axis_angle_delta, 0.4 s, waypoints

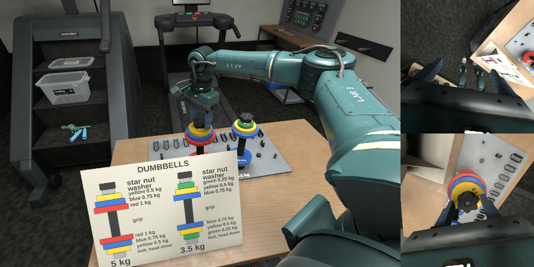R 545 -378 267, 1 1 -100, 99 15 2, 60. L 547 180 496, 0 0 -100, 0 -100 0, 110. Base. Head -36 39. Camera 98 -51 657, 63 -46 -63, -59 -81 0

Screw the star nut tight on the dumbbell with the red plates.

right position: 0.1 0.1 0.0; rotation: -0.02 0.00 1.00 26.4
left position: 0.0 0.0 0.0
base: 0.0 0.0 0.0
